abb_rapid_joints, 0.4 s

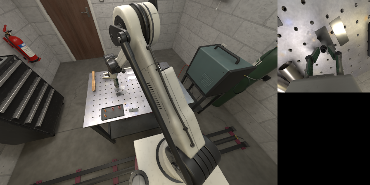R joints -20 50 137 3 103 -59, 650 246 19, -23 -3 -97, -96 18 22, 30. Torso joints 363. Camera 52 183 671, 58 -14 -80, -23 -97 0
MoveAbsJ [-20.5,50.1,137.3,3.3,103.2,-58.7], vmax, fine, tool0;
g_MoveTo 30.0;
Set_torso [363.2];

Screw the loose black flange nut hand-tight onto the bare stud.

g_MoveTo 0.0;
